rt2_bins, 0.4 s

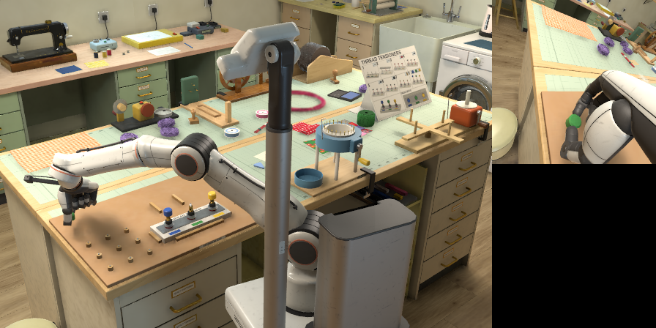R 697 506 48, 5 11 -99, 92 -38 0, 9, tips 25 44 154, 25 87 156, 9 62 93, -14 58 83, -31 58 75. Base. Camera -973 645 1042, 81 -37 -45, -41 -91 0

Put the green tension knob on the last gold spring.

0 112 85 145 128 129 182 255 128 128 128 128 128 128 128 128 127 128 129 127 128 128 127 128 128 128
